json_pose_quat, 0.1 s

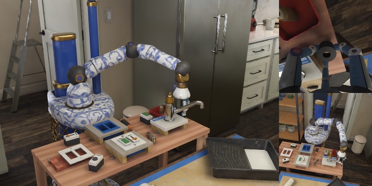R 400 460 42, -1 0 -100, 68 73 -1, 42, tips 0 -26 145, 27 16 146, -25 15 146. Base. Camera 1725 -484 787, -83 43 -36, 46 89 -1
{"arm": {"position": [0.400, 0.460, 0.042], "rotation": [0.003, -0.365, -0.931, 0.003], "gripper": 0.042, "thumb": [0.000, -0.026, 0.145], "index": [0.027, 0.016, 0.146], "middle": [-0.025, 0.015, 0.146]}, "base": [0.000, 0.000, 0.000]}

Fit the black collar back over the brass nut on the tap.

{"arm": {"position": [0.402, 0.457, 0.091], "rotation": [0.003, -0.379, -0.925, 0.003], "gripper": 0.028, "thumb": [0.000, 0.004, 0.128], "index": [-0.012, -0.006, 0.119], "middle": [0.013, -0.008, 0.119]}}
